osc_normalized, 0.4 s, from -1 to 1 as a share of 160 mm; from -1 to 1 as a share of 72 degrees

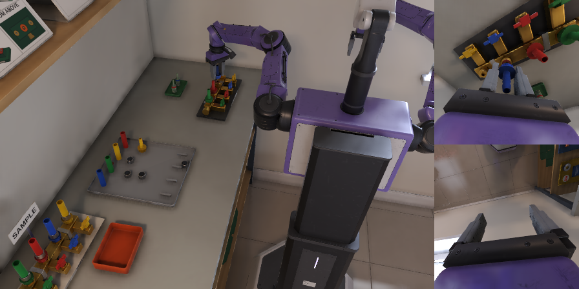R 544 -59 291, 0 0 -100, 0 100 0, 94. L 529 544 109, -1 0 -100, -79 62 1, 34. Base. Camera -910 156 1046, 71 19 -68, 26 -97 -1

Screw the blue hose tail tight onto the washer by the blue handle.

[0.000, 0.000, 0.000, 0.000, 0.000, 0.000, -1.00, 0.000, -0.004, -0.109, 0.000, 0.000, 0.000, 0.48, 0.000, 0.000, 0.000]
